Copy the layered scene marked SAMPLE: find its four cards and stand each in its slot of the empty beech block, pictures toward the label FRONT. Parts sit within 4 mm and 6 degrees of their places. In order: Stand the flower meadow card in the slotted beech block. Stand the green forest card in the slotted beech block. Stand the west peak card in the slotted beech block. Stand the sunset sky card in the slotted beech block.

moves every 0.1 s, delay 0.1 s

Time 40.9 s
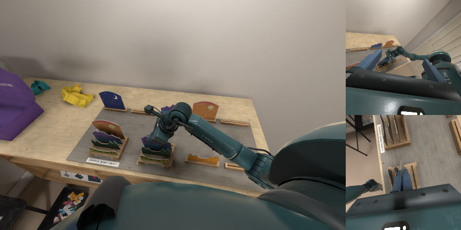C547 R475627333443581509515499599003e568606293 L430522303584532544554460426110e374564234 E479547

R502505500500500505500
R504506499501500506500
R504506499501500505500
R503504500500500503500
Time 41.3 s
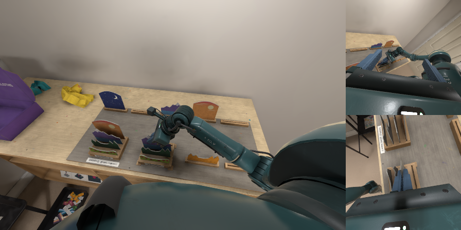C547 R476629333438578510515500599003e572607289 L430522303584532544554460426110e374564234 E479547

hold
hold
R500501500500500500514
hold
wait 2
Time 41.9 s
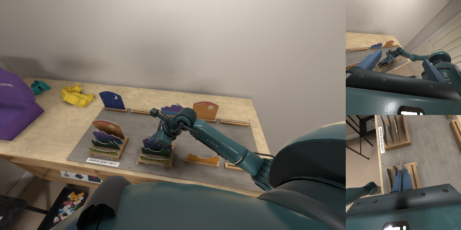C547 R476630333436577509515500599003e573607289 L430522303584532544554460426110e374564234 E479547

hold
hold
R500498500
R500487500e497500502
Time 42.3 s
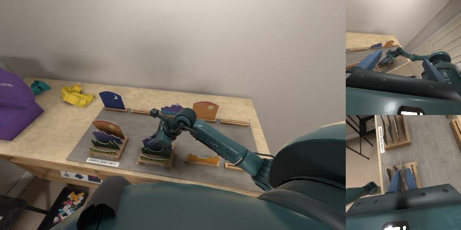C547 R476630333436577509515500599017e573607289 L430522303584532544554460426110e374564234 E479547

R500475500e496498506
R502465501e497495512
R508462505e500492516
R523470515e512489514
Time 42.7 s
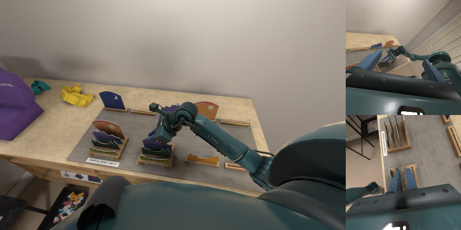C547 R477619333436576510515500599017e572605293 L430522303584532544554460426110e374564234 E479547

R537482524500500500504e523487509
R545490530e529485505
R546494531500500500503e529485503
R546495531e526485502
